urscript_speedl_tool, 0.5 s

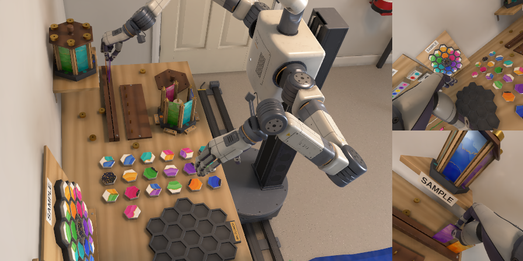R -243 1043 1304, -20 98 -4, -95 -21 -22, 0, tips 15 39 125, 17 52 126, 6 44 69, -10 40 61, -21 40 55. L 159 890 685, 0 100 0, 98 0 21, 96, tips 15 12 123, 21 -106 124, 4 -106 125, -13 -107 122, -28 -104 102. Base. Camera 1197, 8 74 67, 99 -11 0

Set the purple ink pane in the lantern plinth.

speedl(in_tool([0.103, -0.129, -0.154, 0.04, 0.06, -0.53]), a=5) # right
rq_move(255) # right
set_thumb([0.000, 0.000, 0.000]) # right
set_index([0.000, 0.000, 0.000]) # right
set_middle([0.000, 0.000, -0.010]) # right
set_ring([0.000, 0.002, -0.006]) # right
set_little([-0.002, 0.002, -0.007]) # right
speedl(in_tool([0.000, 0.000, 0.000, 0.00, 0.00, 0.00]), a=5) # left
rq_move(0) # left
set_thumb([0.000, 0.000, 0.000]) # left
set_index([0.000, 0.000, 0.000]) # left
set_middle([0.000, 0.000, 0.000]) # left
set_ring([0.000, 0.000, 0.000]) # left
set_little([0.000, 0.000, 0.000]) # left
set_base([0.000, 0.000, 0.000])
